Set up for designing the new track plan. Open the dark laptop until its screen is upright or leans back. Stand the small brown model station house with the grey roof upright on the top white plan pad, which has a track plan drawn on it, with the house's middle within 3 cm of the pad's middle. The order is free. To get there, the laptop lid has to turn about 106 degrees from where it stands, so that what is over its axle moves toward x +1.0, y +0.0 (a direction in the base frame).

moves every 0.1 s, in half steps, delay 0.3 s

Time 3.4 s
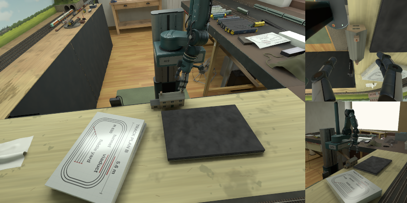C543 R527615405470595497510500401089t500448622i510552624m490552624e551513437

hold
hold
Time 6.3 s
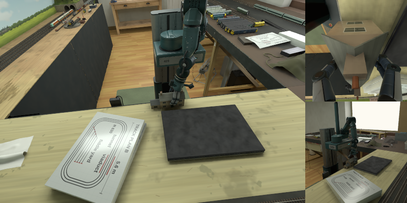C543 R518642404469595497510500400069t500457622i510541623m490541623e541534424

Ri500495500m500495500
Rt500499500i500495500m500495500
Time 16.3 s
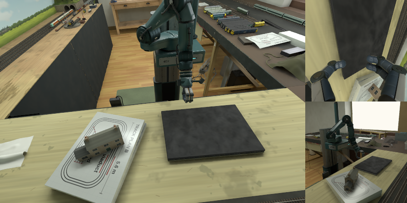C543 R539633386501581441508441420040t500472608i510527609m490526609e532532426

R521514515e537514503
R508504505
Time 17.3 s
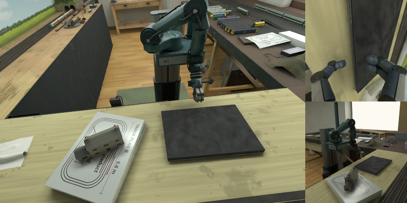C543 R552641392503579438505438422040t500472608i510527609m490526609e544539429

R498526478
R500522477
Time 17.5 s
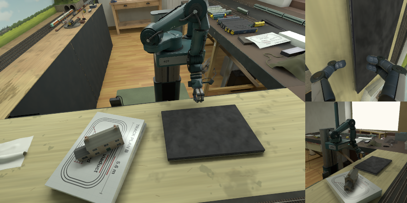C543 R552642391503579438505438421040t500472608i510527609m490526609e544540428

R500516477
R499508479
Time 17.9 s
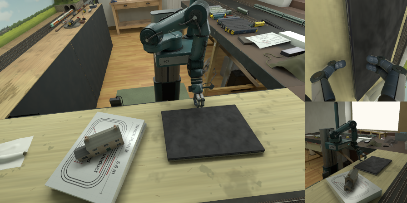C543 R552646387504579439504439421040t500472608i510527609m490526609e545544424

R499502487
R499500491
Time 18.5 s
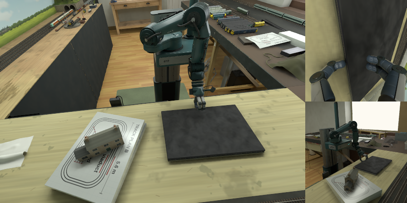C543 R552646383504580439505439421041t500471608i510527609m490526609e543544420

R498480497497500499500t500504499
R499470498494500501500t500505498
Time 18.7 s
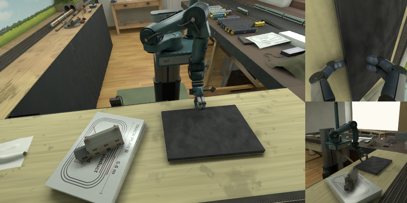C543 R552646383504579439505439421042t500470609i510527609m490526609e543544420

R498458501490500499500t500508497
R499446498487500498500t500510496
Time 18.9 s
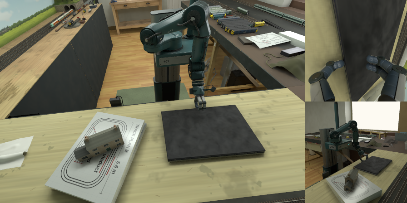C543 R552644382504579439504439421045t500467610i510527609m490526609e543542421

R499438494483500499500t500511495
R498432489480500498500t500512495
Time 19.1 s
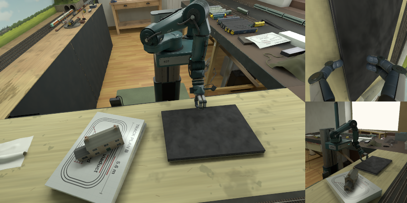C543 R552642382503578438505438422046t500466611i510527609m490526609e543541421

R499434487480500498500t500513495
R498444485486500499500t500513495e474472516
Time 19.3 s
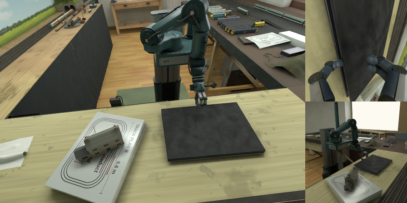C543 R552635381504574433505433426046t500466610i510527609m490526609e541536424

R499458487490500499500
R499476491t500511496
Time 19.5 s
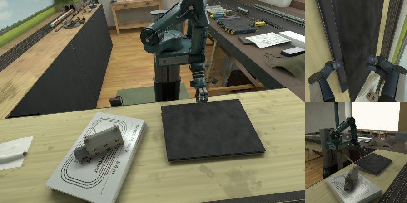C543 R553630381504570429504429430045t500467609i510527609m490526609e540534425

hold
R498496497
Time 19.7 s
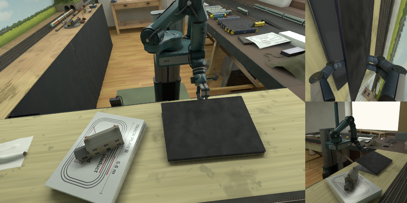C543 R553623379505566425504425434041t500471608i510527609m490526609e536530427

hold
R498494497497500499500
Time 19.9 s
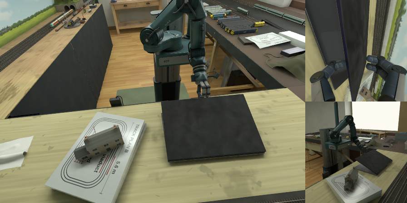C543 R553621379505565424504424435039t500473607i510527609m490526609e536529428

R499482491496500500500t500507498
R500468484495502499500t500506498
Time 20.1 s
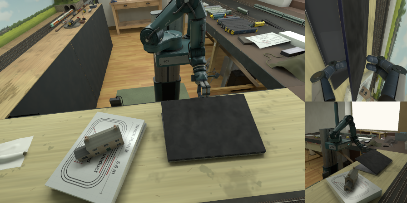C543 R553621378505565424504424435038t500474607i510527609m490526609e536529428

R500456477492502498500
R500448472490500499500t500506499
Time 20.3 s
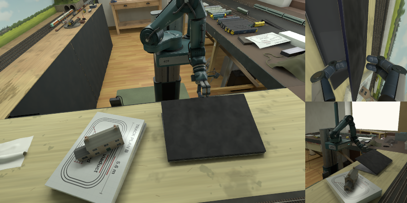C543 R553620378505564423505423437038t500474607i510527609m490526609e536529428

R499444468488500500500t500505499
R499446463487500498500
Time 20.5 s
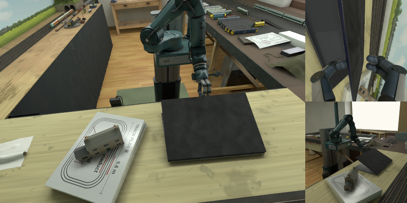C543 R553616376505562421504421439038t500474607i510527609m490526609e533526428

R499448461487500498500t500505499
R501450460488500500500
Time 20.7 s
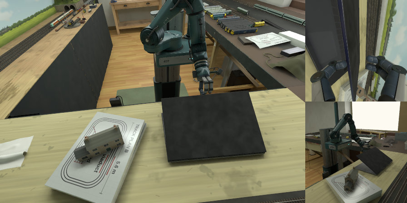C543 R553610373505559419504419442038t500474607i510527609m490526609e531523428

R500456462490500499500t500505499
R501466467492500498500t500504499
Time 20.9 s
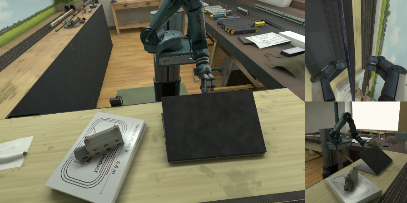C543 R553604369505555417503416445038t500474608i510527609m490526609e528522428

R499476475495500499500t500504500
R500486484
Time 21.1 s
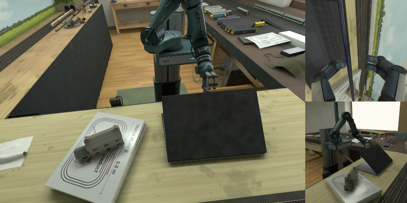C543 R553600366505552415504415448038t500474607i510527609m490526609e526520428

R499492491497500499500
R499496494t500503500
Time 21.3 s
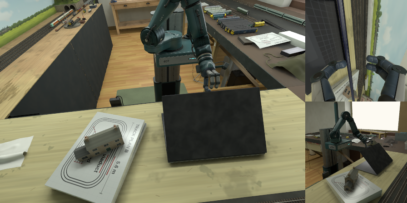C543 R554597364505551414503414449038t500474607i510527609m490526609e525520427

hold
hold
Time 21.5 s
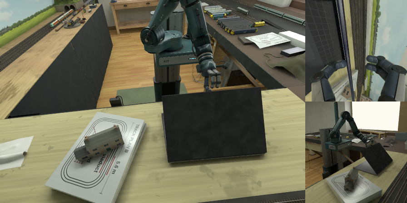C543 R554596363505550414503414450039t500473608i510527609m490526609e524519427

R499488482497500499500
R501476467t500503500
R502466450495500499500
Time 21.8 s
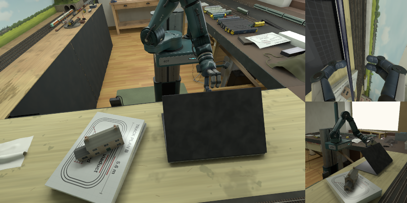C543 R554596363505550414503413450039t500473608i510527609m490526609e524519427

R502458433493500500500
R502456419491500501500t500503500
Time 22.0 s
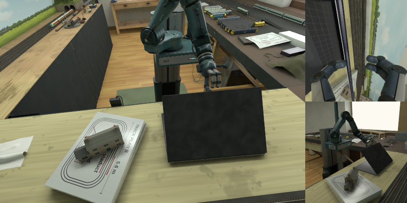C543 R554595361505549413503413451039t500473608i510527609m490526609e523519427

R504458406490500499500
R504464399490500499500
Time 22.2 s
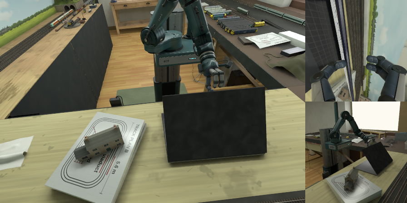C543 R554591355505548412503412452039t500473608i510527609m490526609e522518425

R503472397490500499500t500502501
R504482395488500500500
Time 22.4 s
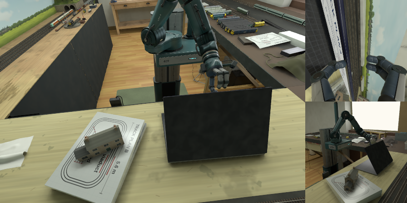C543 R555587349505546411503411454039t500473608i510527609m490526609e522518423

R504492395488500500500t500500502e512540446
R503500397489500497500t500499502
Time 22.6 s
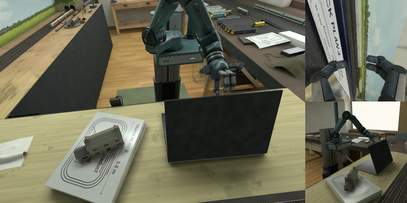C543 R555582336505542410503409458038t500474607i510527609m490526609e523521416

R503506405490500499500t500498502
R503512421493498500500
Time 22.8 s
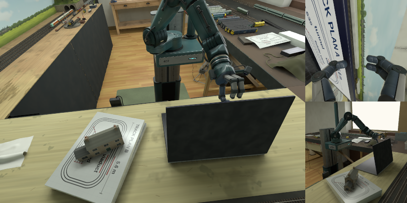C543 R556581325505539408503408461037t500475607i510527609m490526609e524525410

R502514438493498500500t500497502
R500510458495500499500t500496502
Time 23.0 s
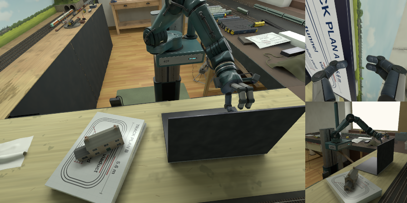C543 R557581316505536407502407464037t500475607i510527609m490526609e525527407

R499506475
R498504489497500499500t500495502
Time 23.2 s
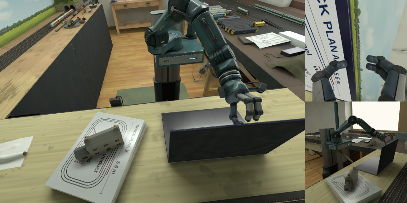C543 R557582306506533406503406467037t500475607i510527609m490526609e528533399

Rt500495503
hold
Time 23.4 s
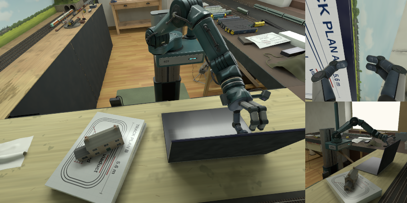C543 R557583302505532405502405468037t500475607i510527609m490526609e528535397

hold
R496496533504500500500t500492502i500504500m500504500
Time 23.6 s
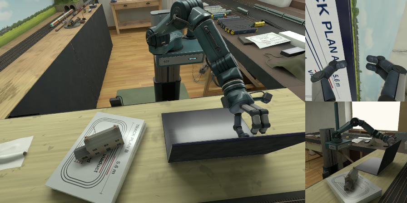C543 R557583301505531405502405469038t500474608i510527609m490526609e528536397

R495490564507500500500t500486507i500513510m500513510
R493484589509500499500t500483511i500520514m500520514
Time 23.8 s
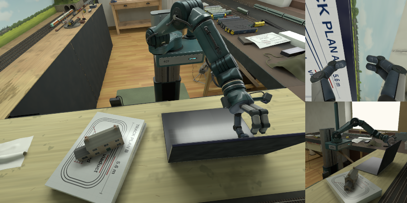C543 R557583301505531405502405469040t500473608i510527609m490526609e528536397

R492480603510500501500t500480510i500521511m500521511
R492482606510500501500t500484506i500517505m500518505
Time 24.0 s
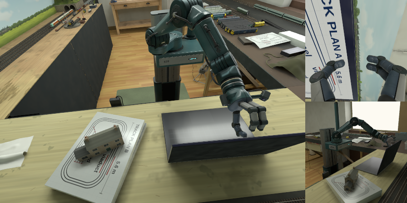C543 R557583307506534406502406466051t500465612i510531612m490531612e527532401

R492484594510500501500
R494490567510500501500t500495500
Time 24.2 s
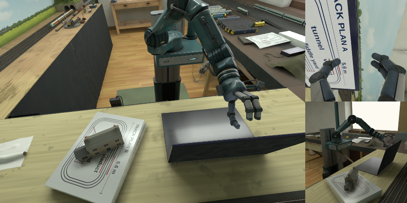C543 R557581315506536407502407464072t500456618i510543620m490543620e526529404

R496494540t500498500
R498498520
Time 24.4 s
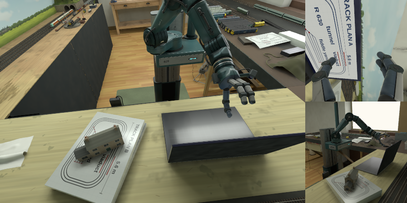C543 R556579328506540409503408460097t500444622i510555623m490556623e523521415

hold
hold
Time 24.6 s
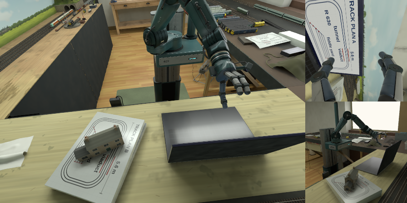C543 R556578333506542410503409458100t500443622i510556623m490557623e521519417

hold
hold
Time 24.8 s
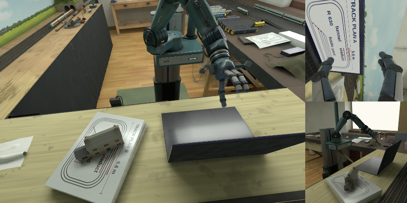C543 R555578333506543410503410457100t500442622i510556623m490557623e521519418

hold
R498498504
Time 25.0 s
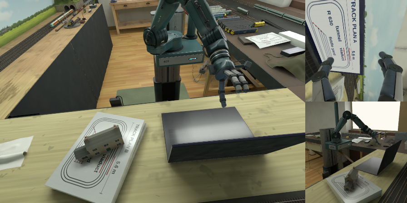C543 R555578333505543410503410457100t500442622i510556623m490557623e521519418

hold
R497498502
